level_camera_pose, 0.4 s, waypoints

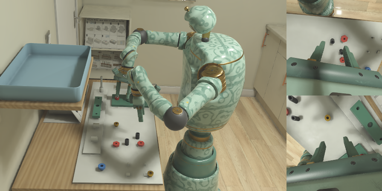R -52 813 1414, -11 97 -22, -89 1 46, 50. L 47 818 1234, 16 99 -1, -10 0 -99, 51. Base. Camera 964, 3 50 87, 100 -7 0
R487703604489597478411501546050 L512704559516599499490500401051 B500500500

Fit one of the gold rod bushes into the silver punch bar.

R481720583489597477411501546050 L519714521521598496483500401051
